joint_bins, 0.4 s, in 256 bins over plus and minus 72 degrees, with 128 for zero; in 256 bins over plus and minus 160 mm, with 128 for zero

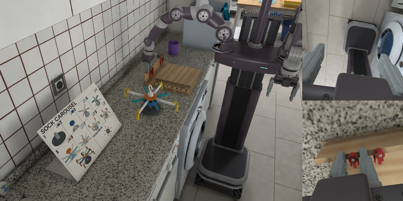R joints 87 56 26 63 0 33 3, 86 -676 94, 0 -4 -100, -100 1 0, 25. L joints -6 14 17 117 0 32 5, 383 156 280, 0 0 -100, 0 -100 0, 94. Torso joints 919. Base. Camera 1531 -48 971, -74 -31 -59, -39 92 0

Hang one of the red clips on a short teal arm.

128 128 128 128 128 128 128 0 128 128 128 128 128 128 128 255 128 128 128 128
